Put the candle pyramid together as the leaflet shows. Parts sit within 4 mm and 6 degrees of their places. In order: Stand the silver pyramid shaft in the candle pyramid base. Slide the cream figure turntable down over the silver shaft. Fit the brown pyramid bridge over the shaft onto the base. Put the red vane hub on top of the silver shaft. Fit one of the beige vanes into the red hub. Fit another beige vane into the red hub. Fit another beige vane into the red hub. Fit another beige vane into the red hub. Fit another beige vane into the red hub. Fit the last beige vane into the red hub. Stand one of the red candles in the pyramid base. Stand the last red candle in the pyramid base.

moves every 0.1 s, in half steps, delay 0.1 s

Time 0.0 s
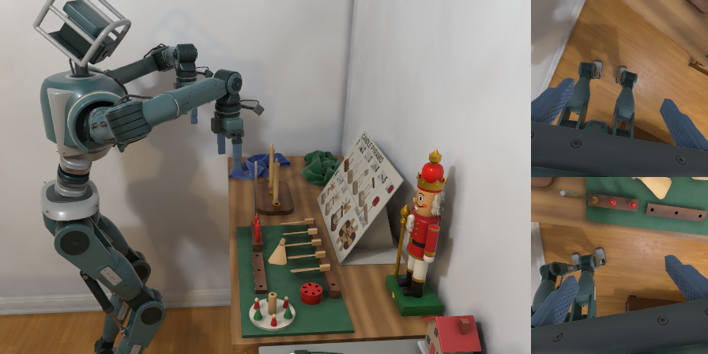C523 R475621557500600500542500409110e425576502 L435616643500600500542500409110e403577709

hold
R500494500 L500494500
R500482500e500482500 L500482500e500482500
R500466500e500466500 L500466500e500464500
R500454500e500456500 L500454500e500456500
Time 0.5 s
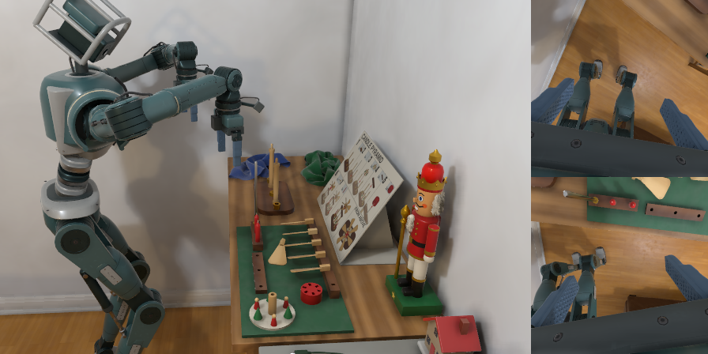C523 R475618557500600500542500409110e425574502 L435613643500600500542500409110e403576709

R500448500e498452501 L500448500e499454498
R500456500e498458501 L500456500e499458498
R500466500e500466500 L500466500e500466500
R500468500e502466499 L500468500e501468502
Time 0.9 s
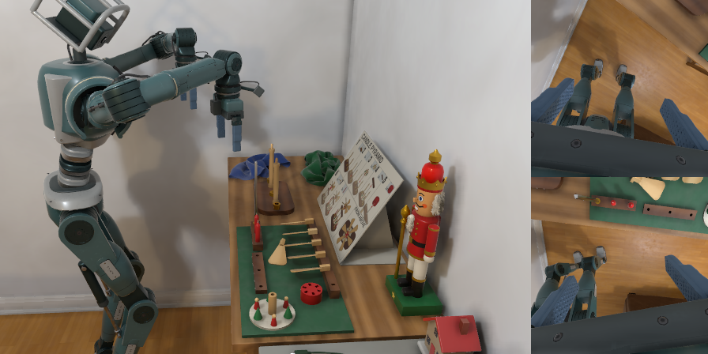C523 R475608557500600500542500409110e425564502 L435603643500600500542500409110e403566709

R500468500e500464497 L500468500e501464502
R500476500e500470497 L500476500e501468502
hold
hold
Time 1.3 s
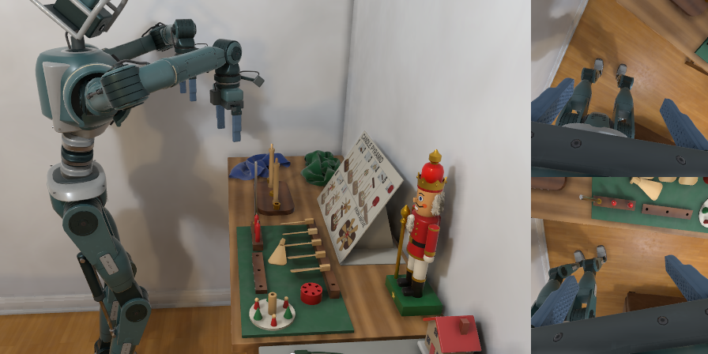C523 R475602557500600500542500409110e425557502 L435597643500600500542500409110e403558709

L500500500
hold
hold
hold
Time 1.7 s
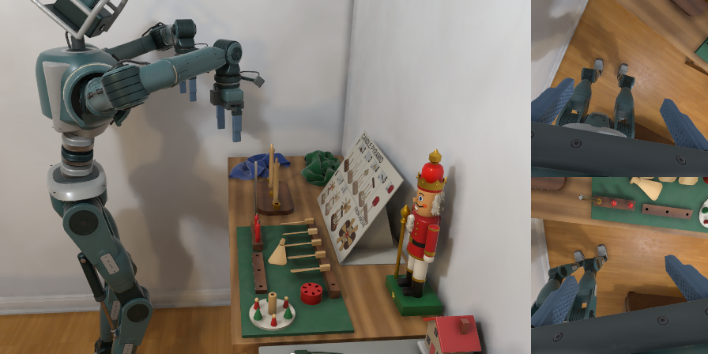C523 R475602557500600500542500409110e425557502 L435597643500600500542500409110e403558709

B503496500
B506489500
B510483501
B513478501
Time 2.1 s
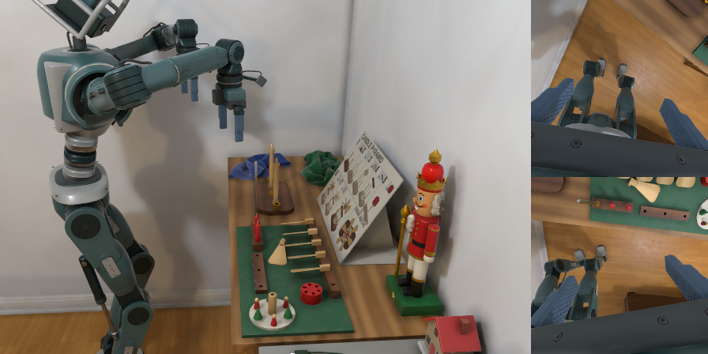C523 R478602555500600500542500409110e427557500 L438597642501600500542499409110e405558708

B516473500
B518470500
B520467501
B520466501
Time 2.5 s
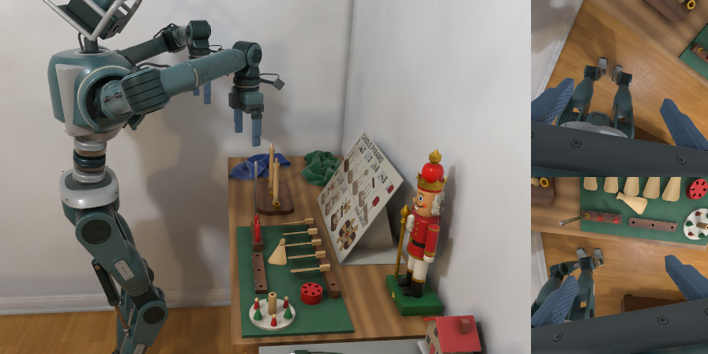C523 R490602547500600500542500409110e438557493 L450597633500600500542499409110e416558701

B520466501
B519468501
B518471501
B516474501
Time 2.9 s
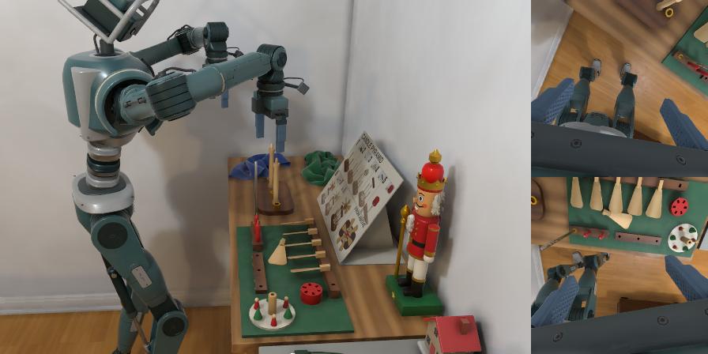C523 R505602537500600500542500409110e453557483 L464597624500600500543500409110e430558691

B513478501
B509484500
B506490500
hold
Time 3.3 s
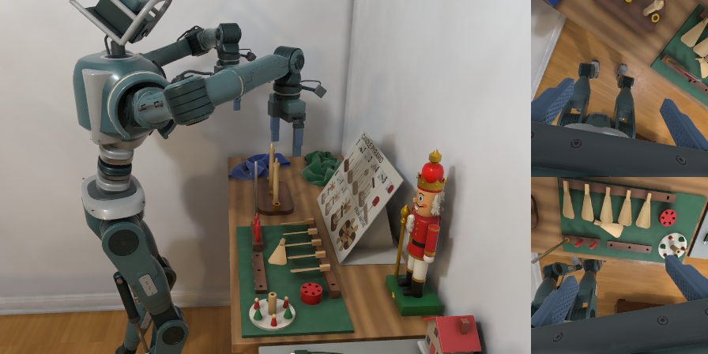C523 R513602531500600500542500409110e462557477 L473597618500600500543500410110e439558684

hold
hold
hold
hold
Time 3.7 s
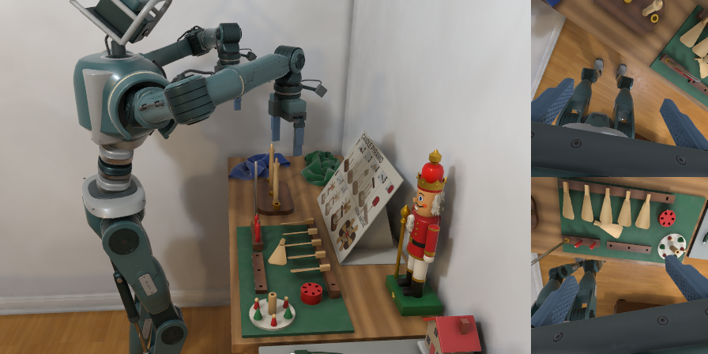C523 R513602532500600500543500409110e463557476 L473597618500600500543500410110e440558684

hold
hold
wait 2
L498500494497500502500
L492502486491498505500
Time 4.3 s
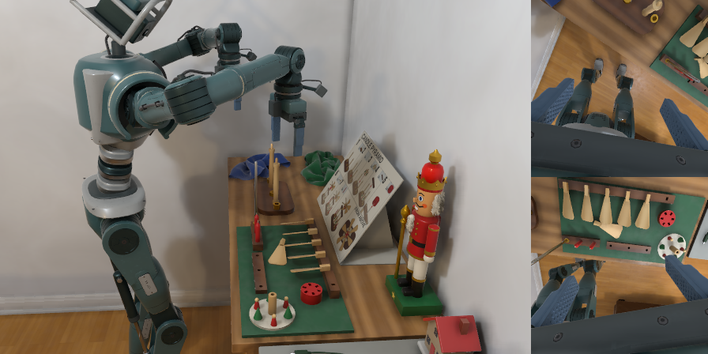C523 R514602531500600500543500409110e463557476 L473597618500600500543500410110e440558684

L485502478483496508500e497510510
L479502470476494511500e496514514
L475498461468492515500e496516514
L470492452462490520500e494520518
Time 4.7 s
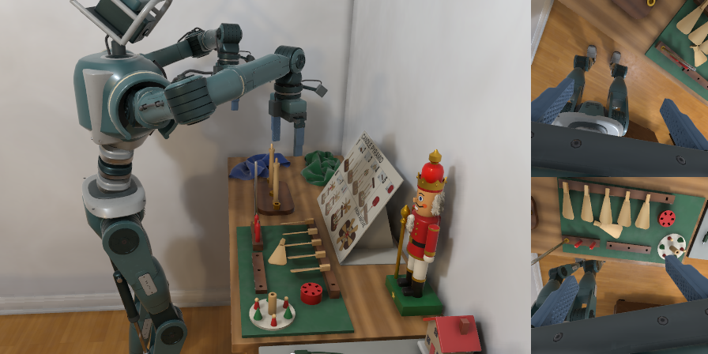C523 R514602531500600500543500409110e463557476 L470597613495599488545491411110e440560685

L465482446457488523500e494524518
L463470443451484528500e492530522
L464456442446480535500e490534523
L467440442443478540500e489538524
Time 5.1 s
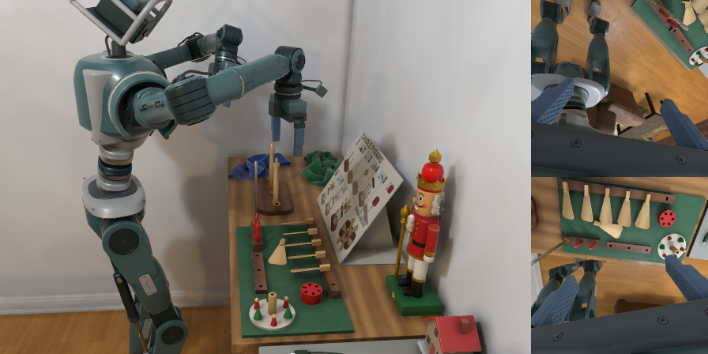C523 R514602531500600500543500409110e463557476 L463593602481588456557473422110e438566690

L474424447441474544500e484538528
L482406458440470553500e483538526
L496392472437468560500e478548530
L515386490437466565500e478550527
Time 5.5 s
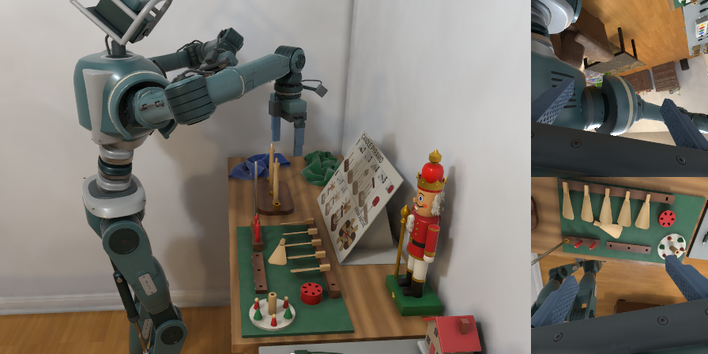C523 R514602531500600500543500409110e463557476 L457576590470549418581468451110e435573695

L536380510436464574500e471548531
L556384532435464579500e470550526
L577398556437464585500e465552527
L598420578439464591500e465552523
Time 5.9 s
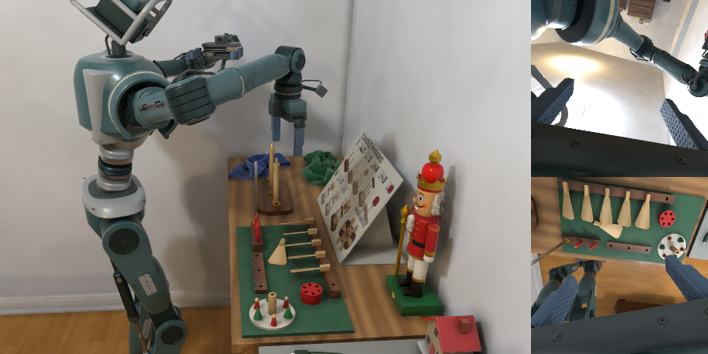C523 R514602531500600500543500409110e463557476 L464551592485490402599503484110e429584701

L611448596442466594500e462550523
L621480611443468599500e456546525
L618518618444470600500e455546520
L610554620447472601500
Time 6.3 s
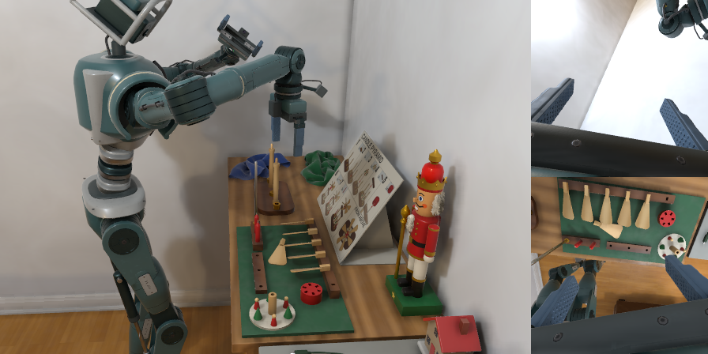C523 R514602531500600500543500409110e463557476 L488538613533453418575565493110e421594707

L596588618451474600500
L575614611454476597500e454538513
L554630600459478593500e456536509
L531640588465482591500e458532508
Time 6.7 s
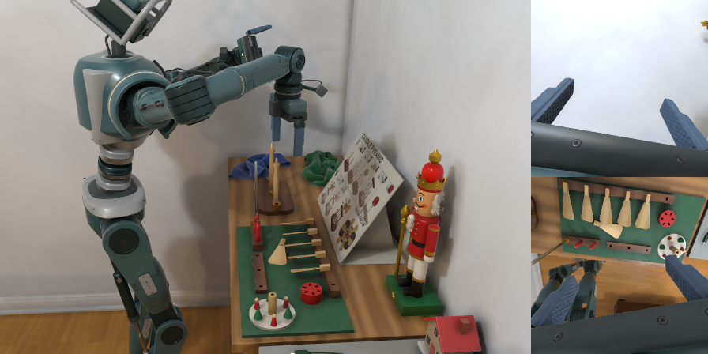C523 R514602531500600500543500409110e463557476 L509556639578470445515594469110e410602711

L507638573469484583500e461526505
L488638563472484581500e461526505
L472630555475488575500e467518503
L459620545479490570500e467516503
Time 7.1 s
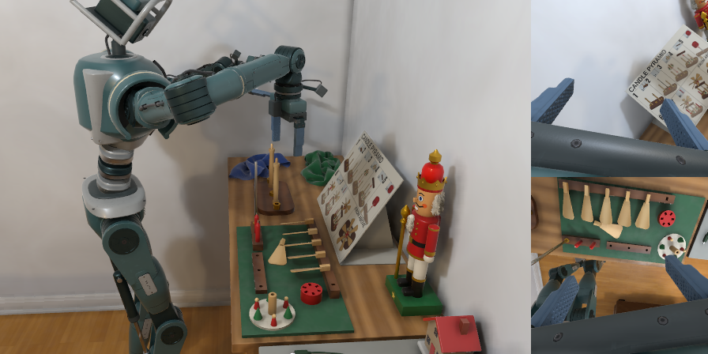C523 R514602531500600500543500409110e463557476 L511587656590515458462574445110e401608712

L450606537484492564500e471514502
L445590531486496557500e474512503
L443578525487496551500e476510501
L442566520489498547500e477510500
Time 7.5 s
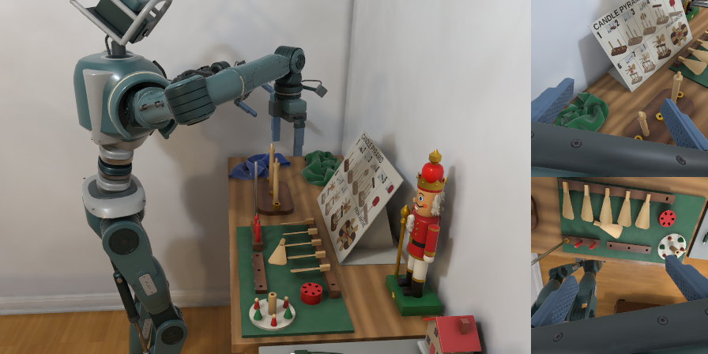C523 R514602531500600500543500409110e463557476 L500611665576550458437540433110e394612713

L446552515491500540500e484506500
L450542511492500535500e486504501
L456532509494500528500e486504501
L465524507495502522500e490504500
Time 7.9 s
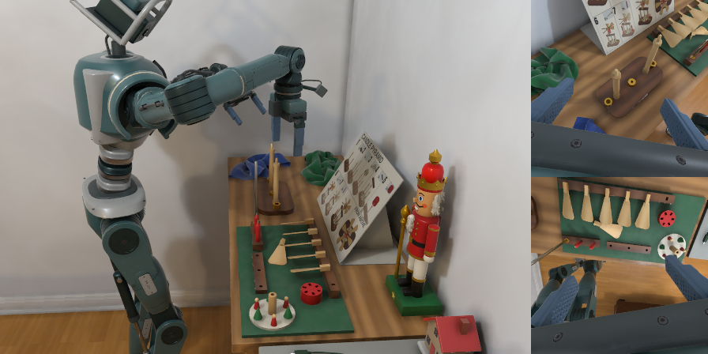C523 R514602531500600500543500409110e463557476 L488623668557568454429512430110e389613713

L472516504495502517500e493502501
L482510504497500510500e494502499
L491506502499500506500
hold
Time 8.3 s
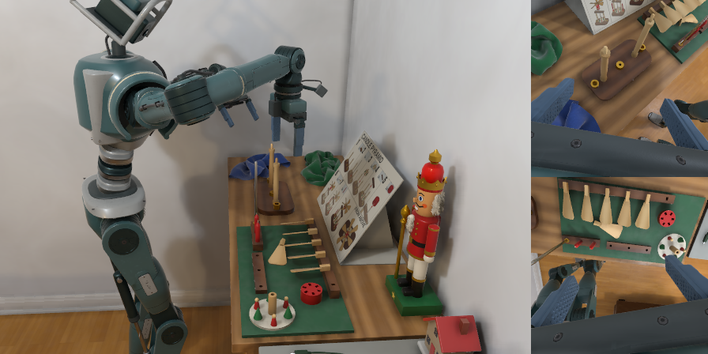C523 R514602531500600500543500409110e463557476 L482627670548573451428501431110e387614713

hold
hold
R498502501
R498502507504504502500
R496506514511508504500
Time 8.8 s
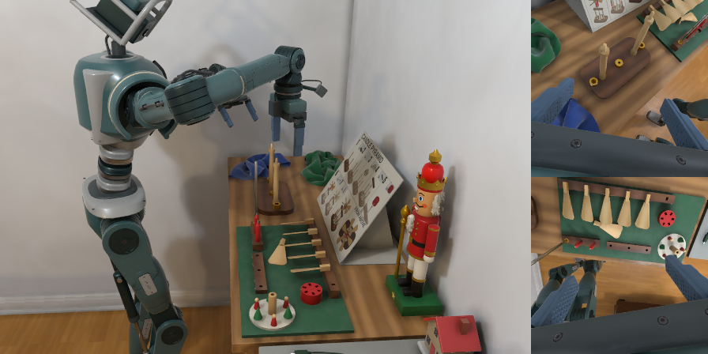C523 R514602532500600500543500410110e463557476 L482628670547573451428500431110e387614713

R493508523518514506500e495508494
R489510531522518508500e495510494
R487508541527522512500e497516492
R486506550532528515500e495520491
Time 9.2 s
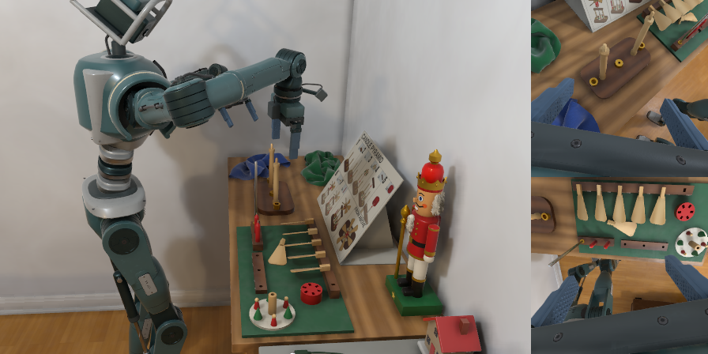C523 R512604536496599512533513406110e463559475 L482628670547573451428500431110e387614713

R485502558537534522500e495522491
R482496565541540526500e498532491
R485488571546544532500e497536490
R487478577549546540500e498536491
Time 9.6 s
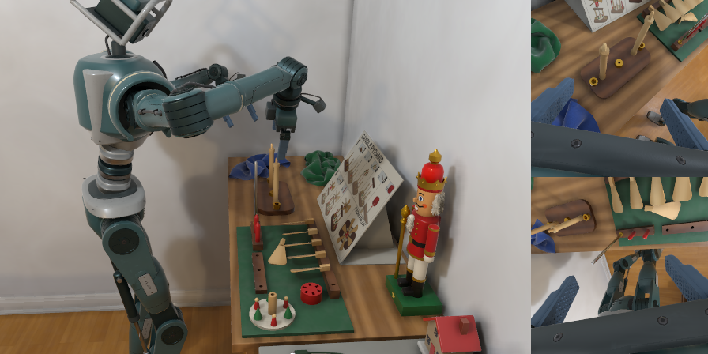C523 R508604549488590541504542409110e462564473 L482628670547573451428500431110e387614713

R491466579551550549500e501538494
R497454577553552560500e501544494
R504442573556552571500e502546496
R516434566556552581500
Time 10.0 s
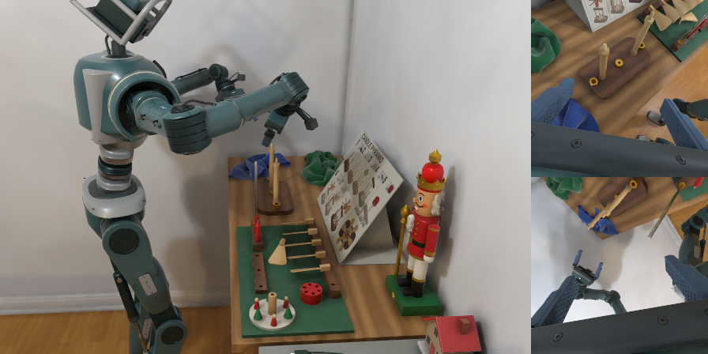C523 R506597566482561577452563439110e462572472 L482628670547573451428500431110e387614713

R527430557555548592500
R542430546553544603500e512554506
R557434537554540613500e512552509
R566446529554532623500e516550513
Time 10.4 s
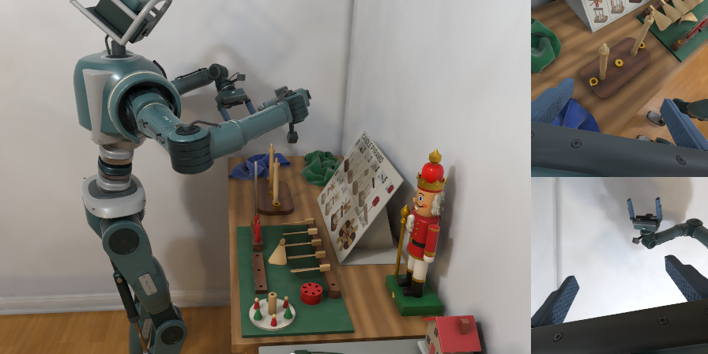C523 R512582579491512599404524488110e464583472 L482628670547573451428500431110e387614713

R574468523554524630500e520548520
R582490520551518636500e519550521
R581516522549512642500e523548525
R573542531548506645500e526542530
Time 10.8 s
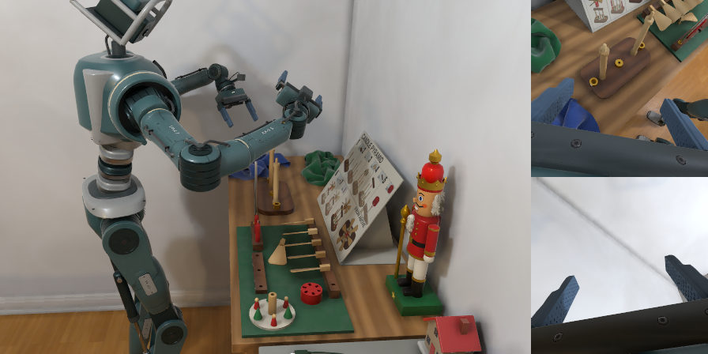C523 R528575584520477595427432499110e468594476 L482627670547573451428500431110e387614713

R559566545544500646500
R541584555538496646500
R519588559529498640500
R497582558518500629500e532512534
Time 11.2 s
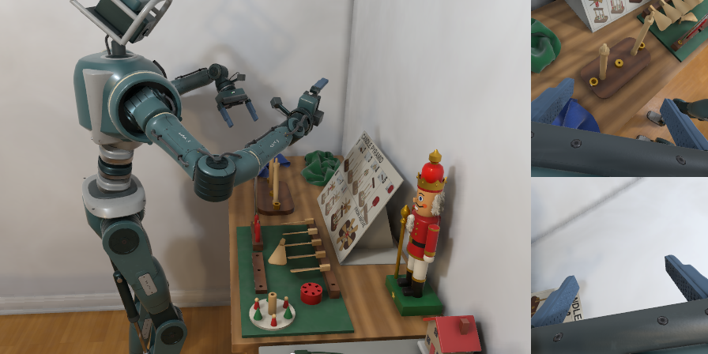C523 R541588594547486587529409470110e474602484 L482628670547573451428500431110e387614713

R480572552509504615500e532498531
R470558539499508602500e530488525
R461548525492510590500e527480522
R453546514487514584500e526480523
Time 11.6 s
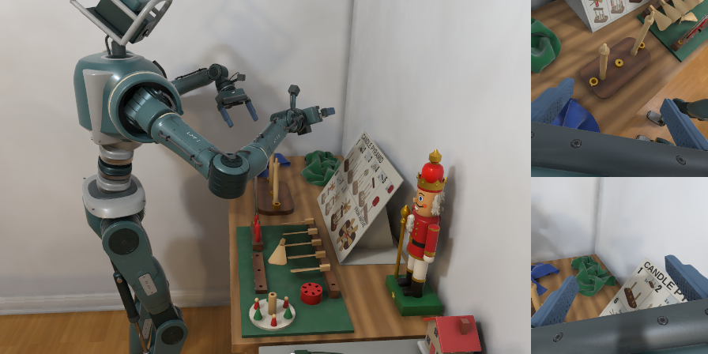C523 R537604605547523585587469461110e481603491 L482628670547573451428500431110e387614713

R445544505481518579500e526478523
R439540497477518571500e525472521
R437534488475520565500e522470518
R437530478470522559500e522472521
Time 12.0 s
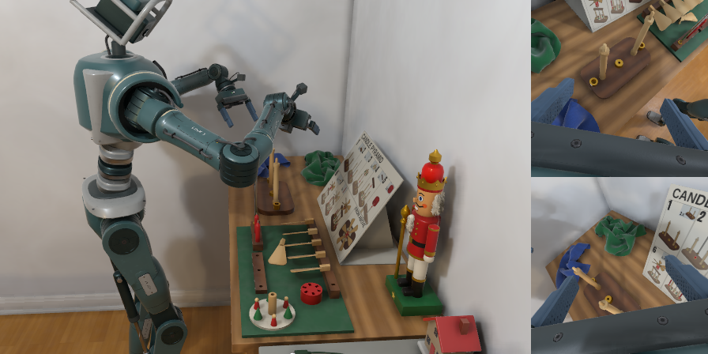C523 R525614607532558575585516450110e487597495 L482628670547573451428500431110e387614713

R436526471467524552500e520472520
R440520463466524544500e516472513
R444514458467524539500e513476513
R448508454466524532500e512474516
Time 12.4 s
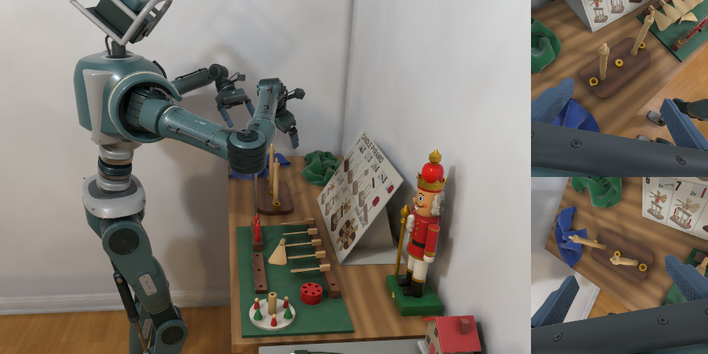C523 R511619600516583553564532430110e491591499 L482628670547573451428500431110e387614713

R454504452464522526500e512476516
R460500453468522520500e510474515
R467498455470520516500e508476507
R472496458471516512500e507478509
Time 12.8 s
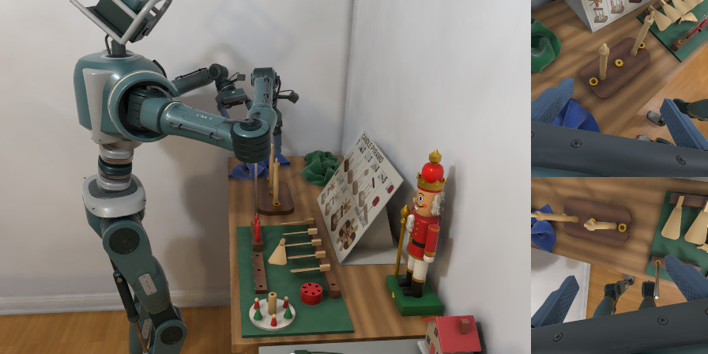C523 R501620589505596527543523413110e493585502 L482628670547573451428500431110e387614713

R477492462473514508500
R481492466479514506500
R485494471482512504500
R490494477487508503500
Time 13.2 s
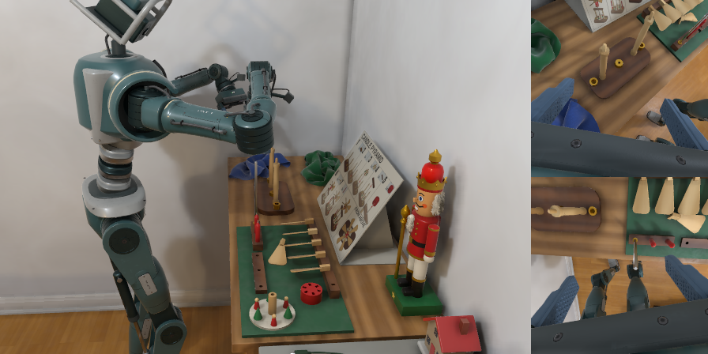C523 R496618581501600508531507405110e494582503 L482628670547573451428500431110e387614713

R494496487491504502500
R497498492496502501500
hold
hold
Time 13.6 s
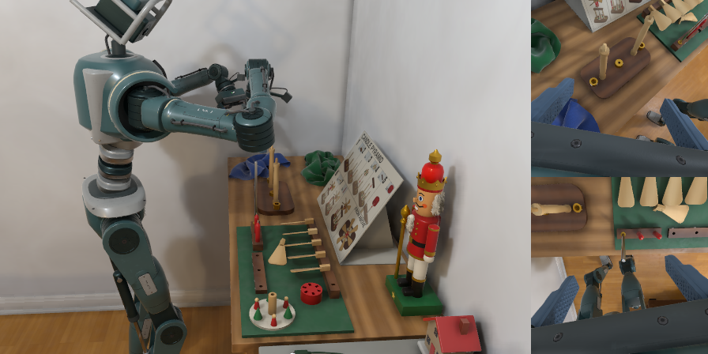C523 R494617577500600501527501404110e494581504 L482628670547573451428500431110e387614713

R500504500500500500460
R498524497497500500460
R495546494496500501460
R496554495497500500460
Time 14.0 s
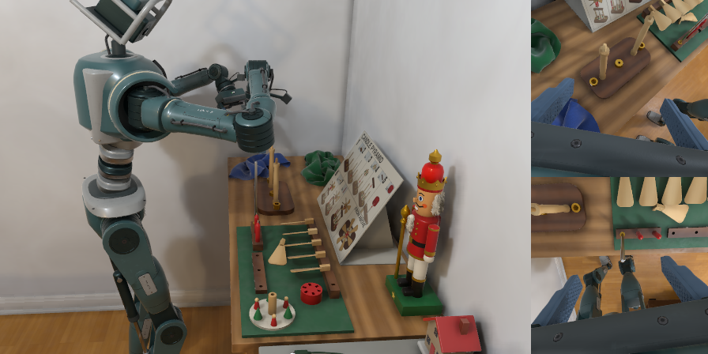C523 R494619577500600500527500404096e494581504 L482628670547573451428500431110e387614713

R499554496498500501460
R499546498500500500462
R500540500e496510495
R500538500e498506497
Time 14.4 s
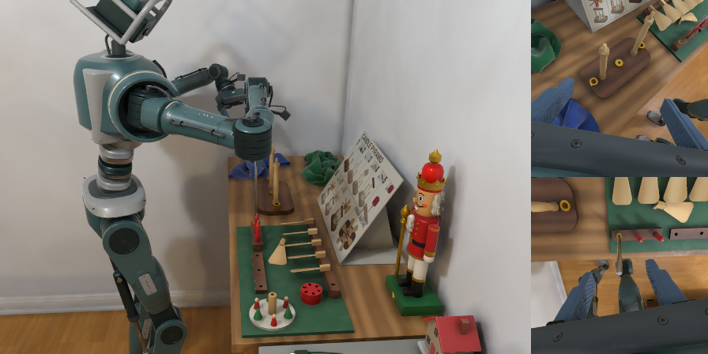C523 R493631576499600498527498404060e493586503 L482628670547573451428500431110e387614713

R500538500
R500528500
R500518500
R500512500
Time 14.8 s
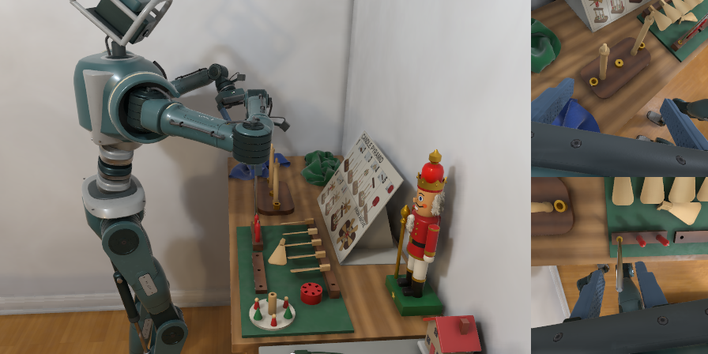C523 R493639576500600498527498404040e493588502 L482628670547573451428500431110e387614713

R500506500
hold
R500500500
R500500500500500500460
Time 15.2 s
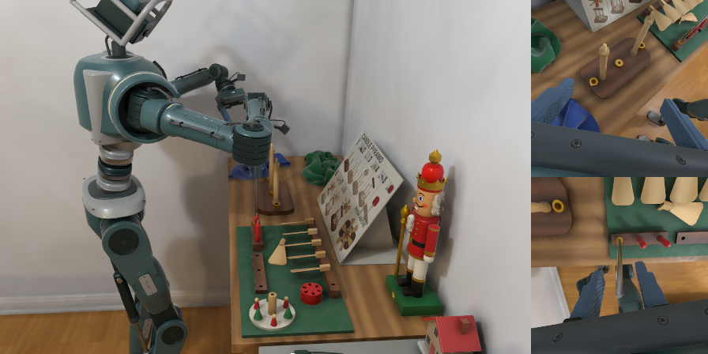C523 R493640576500600498527499404040e493589502 L482628670547573451428500431110e387614713

hold
hold
hold
hold
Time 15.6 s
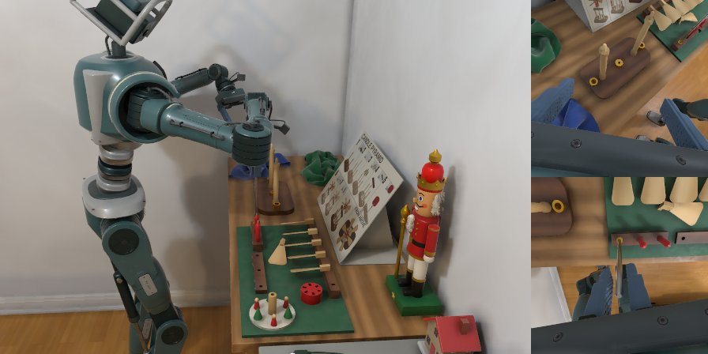C523 R493640576500600498527499404014e493589502 L482628670547573451428500431110e387614713

hold
hold
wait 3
R500478500
R500456500
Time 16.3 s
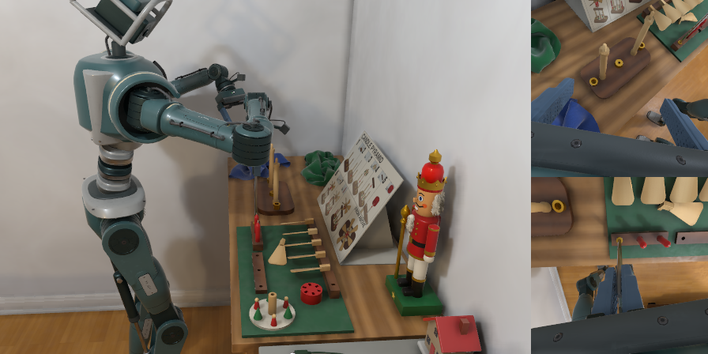C523 R493640576500600498527499404007e493589502 L482628670547573451428500431110e387614713

R500442503
R496442508
R489456519
R483476536
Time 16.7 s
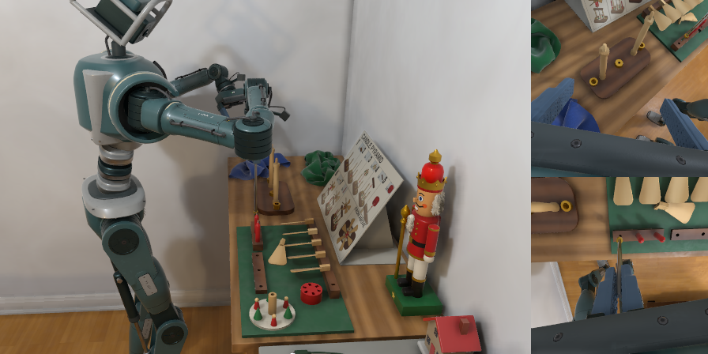C523 R493629577500600498527499404007e494585503 L482628670547573451428500431110e387614713

R480498559
R482512578
R493516592
R508514601e522500602
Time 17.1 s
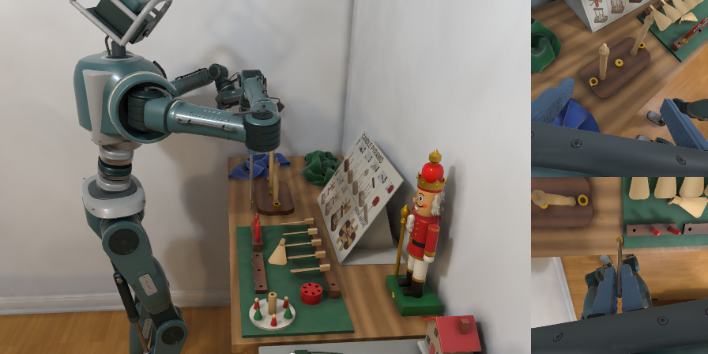C523 R489627589500600498527498404007e500585517 L482628670547573451428500431110e387614713

R521512604
R528510603
R535510600
R544508595
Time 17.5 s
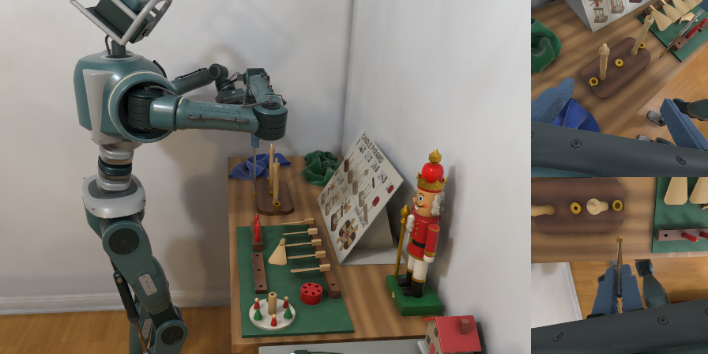C523 R493630611500600498527498404007e503585539 L482628670547573451428500431110e387614713

R553506590
R556506581
R548506561
R537504540
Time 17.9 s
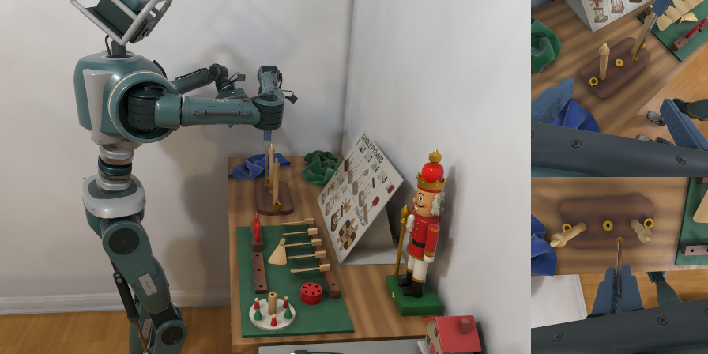C523 R503632631499600498527498404007e501585558 L482628670547573451428500431110e387614713

R522500521
hold
hold
hold
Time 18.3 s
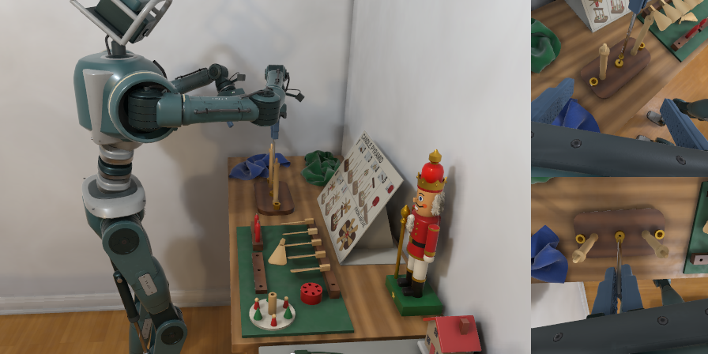C523 R508633637500600498527498404007e499585564 L482628670547573451428500431110e387614713

R502508499
R502514499
R502514499
R500510500
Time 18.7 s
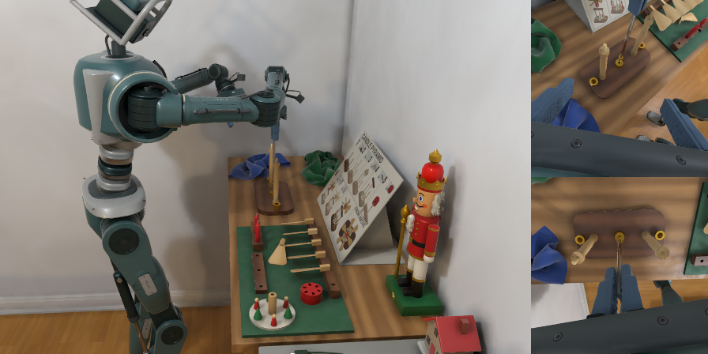C523 R508634637500600498527498404007e499585564 L482628670547573451428500431110e387614713

R499510498
R499512498
R500514500
R502516499e500502497
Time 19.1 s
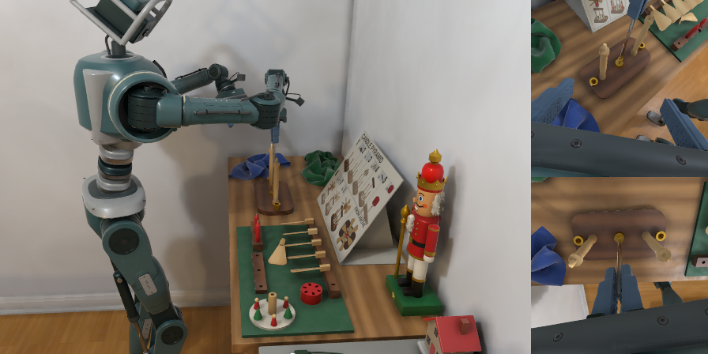C523 R508637637500600499527499404007e499587563 L482628670547573451428500431110e387614713

R505518496501498502500e501504489
R508516494504500505500
R506512495
R503506498501500502500
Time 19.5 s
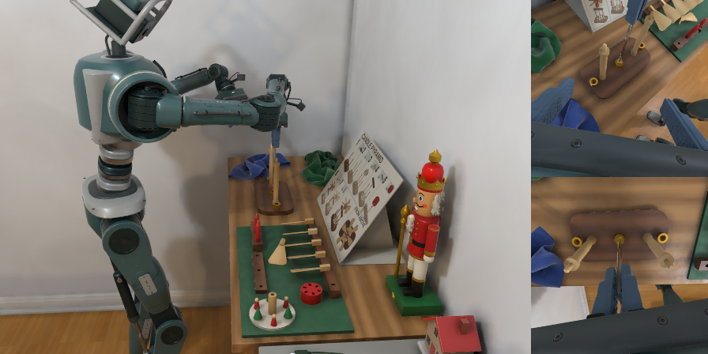C523 R509640636498600500528501404007e500588562 L482627670547573451428500431110e387614713

R502502499 L500500500
hold
hold
R500500500500500500529
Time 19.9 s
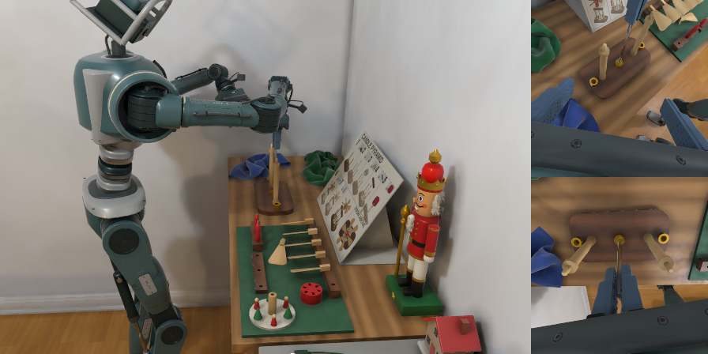C523 R509641636497600501528502404007e500589561 L482628670547573451428500431110e387614713

hold
R500500500
hold
hold
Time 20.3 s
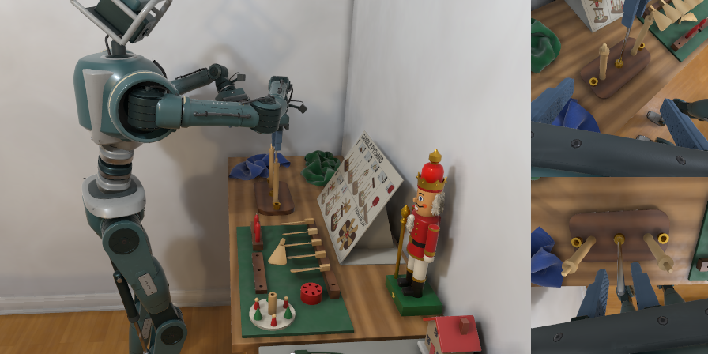C523 R509641636497600501528502404034e500589561 L482628670547573451428500431110e387614713

hold
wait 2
R500480500
R502458499
R502442499
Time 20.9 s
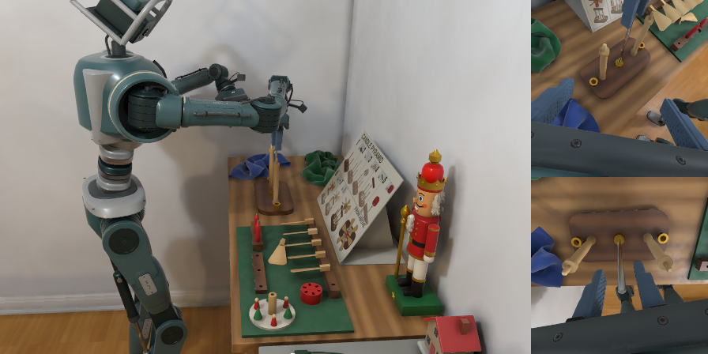C523 R509639636497600501528502404036e500588561 L482628670547573451428500431110e387614713

R502438496
R501440494
R501446489499502498500
R501464472499508496500e509480473
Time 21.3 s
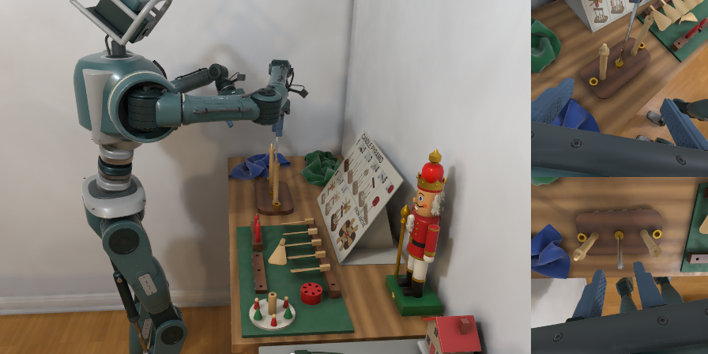C523 R510626635497600501528502404036e500582561 L482628670547573451428500431110e387614713

R498484453502512493500e513492446
R498510430503516490500e512502424
R498528417501520489500e510514413
R498540410501522489500
